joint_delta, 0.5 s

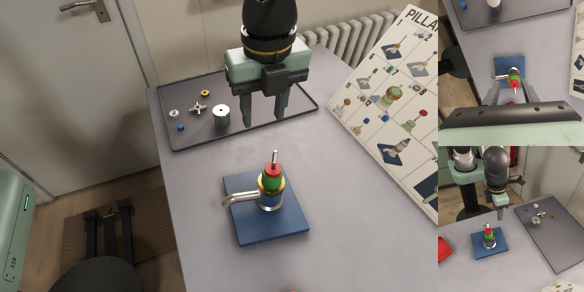R joints 1 40 0 66 0 74 95, 671 -8 232, 0 0 -100, 100 -10 0, 47. Torso joints 481. Base. Camera 527 -292 530, 13 63 -76, 95 -31 -9

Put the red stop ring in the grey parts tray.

R527518472500516483543500 B500500500
